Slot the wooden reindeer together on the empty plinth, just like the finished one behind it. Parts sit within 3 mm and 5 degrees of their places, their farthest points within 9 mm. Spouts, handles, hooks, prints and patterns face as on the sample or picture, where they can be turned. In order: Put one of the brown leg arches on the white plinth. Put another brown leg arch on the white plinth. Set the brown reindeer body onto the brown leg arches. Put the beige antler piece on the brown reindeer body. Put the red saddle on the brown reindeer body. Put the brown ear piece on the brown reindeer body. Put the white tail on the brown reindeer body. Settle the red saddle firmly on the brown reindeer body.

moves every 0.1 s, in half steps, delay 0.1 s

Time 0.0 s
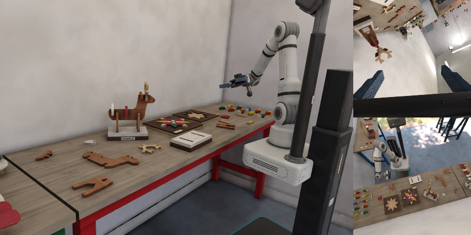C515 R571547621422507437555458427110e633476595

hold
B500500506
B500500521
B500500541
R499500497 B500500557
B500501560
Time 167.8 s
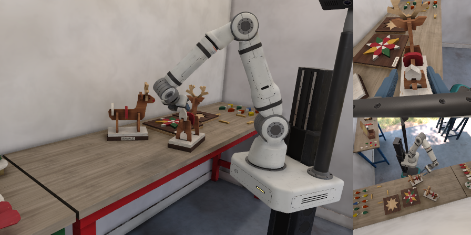C515 R508569557535550579591501459054e559479507

R499486502
hold
hold
R500500500500500500460
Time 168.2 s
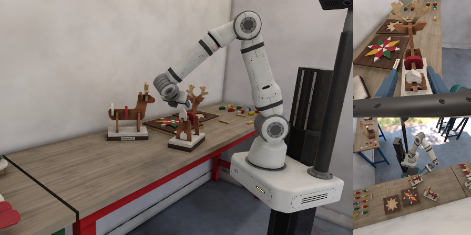C515 R508567557535550579591501459054e560479508

R500500500500500500460
R500500500500500500460
R500500500500500500460
R500500500500500500466
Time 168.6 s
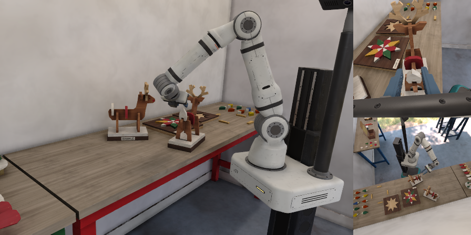C515 R508567557535550579591501459025e560479508

hold
hold
hold
R502500501
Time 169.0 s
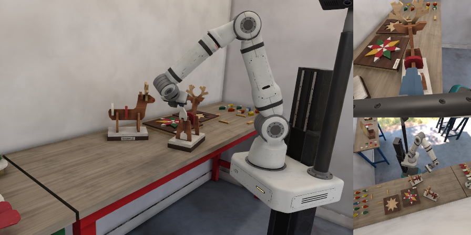C515 R508567557535550579591501459000e560479508

R503500505
R505502510
R509504518
R510508522
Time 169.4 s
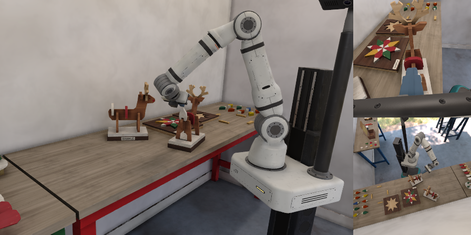C515 R509568559535550579591501459000e560479508

R509512519
R505516512
R502520507
R501524503
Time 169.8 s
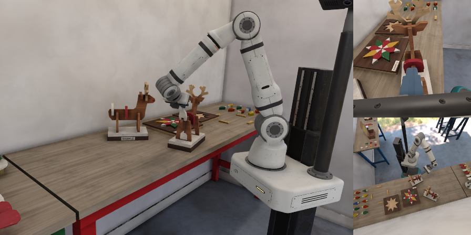C515 R510570562535549580591501459000e559479509

R501532503
R501534503
R503538505
R501542509
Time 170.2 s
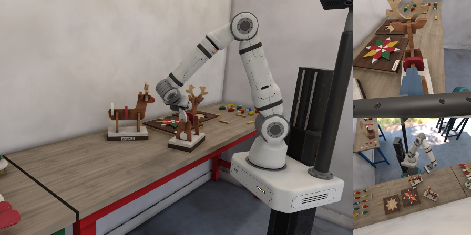C515 R510572561535548581591502459000e557480509

R503542509
R504542514
hold
hold
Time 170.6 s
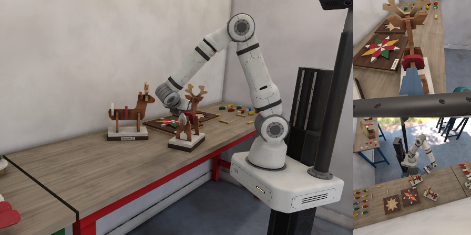C515 R510576562535548581591502459000e555481509

hold
R505522506
R506524506
R509524505
